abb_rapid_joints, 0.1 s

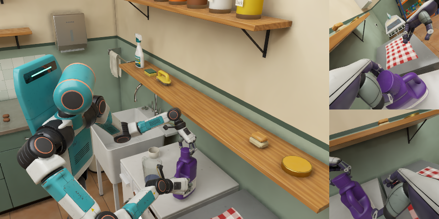R joints 46 14 -83 90 16 -28 104, 441 236 252, -17 80 -57, 98 20 0, 70, tips 15 5 122, 21 90 123, 4 90 123, -12 94 120, -28 90 104. L joints 2 38 25 101 58 -86 -34, 426 448 283, -2 0 -100, -91 41 2, 47, tips 15 -19 122, 26 -83 123, 5 -77 122, -8 -29 64, -17 -31 56. Torso joints 677. Camera 665 -872 1202, -24 86 -44, 96 27 0
T_ROB_R: MoveAbsJ [46.3,13.5,-82.8,90.1,15.5,-27.8,103.7], vmax, fine, tool0;
T_ROB_R: g_MoveTo 70.2;
T_ROB_R: Set_thumb [15.2,5.0,121.9];
T_ROB_R: Set_index [20.8,90.0,122.6];
T_ROB_R: Set_middle [4.0,90.3,122.9];
T_ROB_R: Set_ring [-12.4,93.8,119.6];
T_ROB_R: Set_little [-27.7,90.2,103.8];
T_ROB_L: MoveAbsJ [1.6,37.5,25.3,101.3,58.0,-86.3,-33.6], vmax, fine, tool0;
T_ROB_L: g_MoveTo 46.6;
T_ROB_L: Set_thumb [15.4,-18.7,121.8];
T_ROB_L: Set_index [25.9,-83.1,122.8];
T_ROB_L: Set_middle [5.4,-77.3,122.2];
T_ROB_L: Set_ring [-8.1,-28.7,64.2];
T_ROB_L: Set_little [-17.1,-30.7,56.5];
Set_torso [677.4];

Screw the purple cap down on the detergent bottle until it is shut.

T_ROB_R: MoveAbsJ [48.2,17.8,-83.8,95.1,16.5,-28.4,105.2], vmax, fine, tool0;
T_ROB_R: g_MoveTo 70.3;
T_ROB_R: Set_thumb [15.3,4.9,121.9];
T_ROB_R: Set_index [20.8,90.2,122.3];
T_ROB_R: Set_middle [4.0,89.9,122.9];
T_ROB_R: Set_ring [-12.4,90.8,119.6];
T_ROB_R: Set_little [-27.7,90.4,103.7];
T_ROB_L: MoveAbsJ [0.7,37.8,26.7,102.2,58.9,-86.7,-33.7], vmax, fine, tool0;
T_ROB_L: g_MoveTo 32.0;
T_ROB_L: Set_thumb [20.4,-58.4,104.1];
T_ROB_L: Set_index [21.9,-56.4,118.8];
T_ROB_L: Set_middle [5.7,-60.0,116.3];
T_ROB_L: Set_ring [-8.5,-29.0,63.0];
T_ROB_L: Set_little [-16.7,-30.8,57.6];
